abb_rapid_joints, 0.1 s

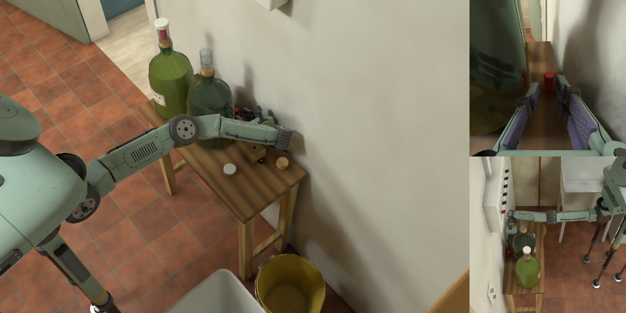R joints 6 89 130 43 -65 -99 55, 911 -51 65, 27 87 -42, 96 -29 0, 27. Torso joints 601. Base. Camera 36 -724 1365, 44 37 -82, 62 -78 -1
MoveAbsJ [6.0,89.5,129.7,43.5,-64.7,-98.9,55.2], vmax, fine, tool0;
g_MoveTo 27.2;
Set_torso [601.4];
Set_base [0.0,0.0,0.0];

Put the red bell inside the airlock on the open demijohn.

MoveAbsJ [6.1,89.0,129.8,42.4,-64.7,-98.6,55.6], vmax, fine, tool0;
Set_base [0.1,0.0,0.0];
